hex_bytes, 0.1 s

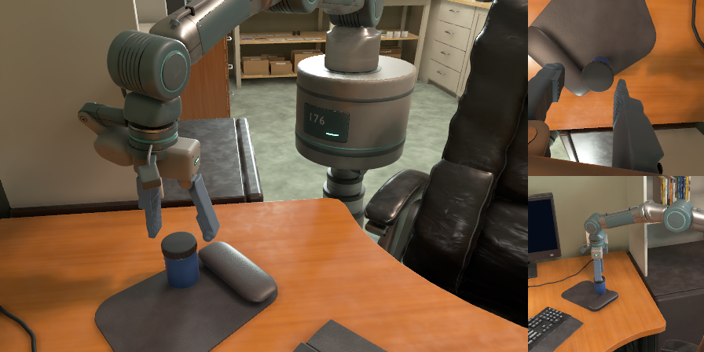R -165 366 503, -10 100 2, -98 -10 15, 74. Camera 468, 0 48 88, 100 1 0

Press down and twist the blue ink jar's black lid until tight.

7A77E670C8008008002DE
